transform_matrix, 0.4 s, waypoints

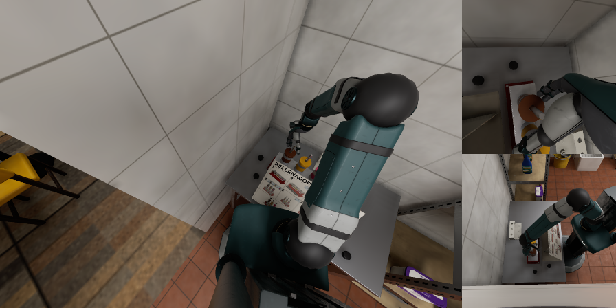R 502 -23 259, -58 -18 -80, 76 24 -60, 91, tips 15 -6 124, 24 100 125, 6 99 126. Base. Camera 6 189 931, 49 12 -86, 24 -97 0
matrix: -0.294 0.761 -0.578 0.502 0.956 0.235 -0.177 -0.023 0.001 -0.604 -0.797 0.259; gripper: 0.091; thumb: 0.015 -0.006 0.124; index: 0.024 0.100 0.125; middle: 0.006 0.099 0.126
base: 0.000 0.000 0.000

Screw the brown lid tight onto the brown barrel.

matrix: -0.937 0.277 -0.211 0.499 0.348 0.748 -0.565 -0.025 0.001 -0.603 -0.798 0.259; gripper: 0.090; index: 0.024 0.099 0.125
